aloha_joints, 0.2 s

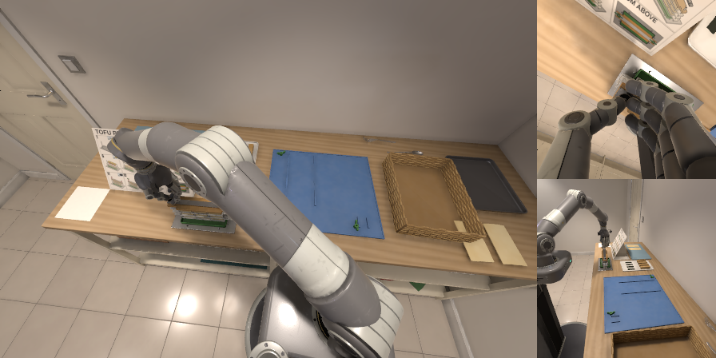R joints -62 53 6 66 -25 71 104, 355 629 165, 0 0 -100, 56 -83 0, 0, tips 0 -14 175, 30 7 177, 0 10 178, -30 9 177. Torso joints 874. Base. Head 10 55. Camera 11 170 873, 57 10 -82, 17 -98 0
[-1.075, 0.928, 0.105, 1.160, -0.443, 1.244, 1.817, 0.00, 0.000, -0.014, 0.175, 0.030, 0.007, 0.177, 0.000, 0.010, 0.178, -0.030, 0.009, 0.177, 0.874, 0.000, 0.000, 0.000, 0.173, 0.958]

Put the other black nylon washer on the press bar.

[-1.074, 0.934, 0.105, 1.164, -0.439, 1.230, 1.823, 0.00, 0.000, -0.010, 0.174, 0.030, 0.008, 0.177, 0.000, 0.007, 0.177, -0.030, 0.009, 0.177, 0.874, 0.000, 0.000, 0.000, 0.173, 0.958]
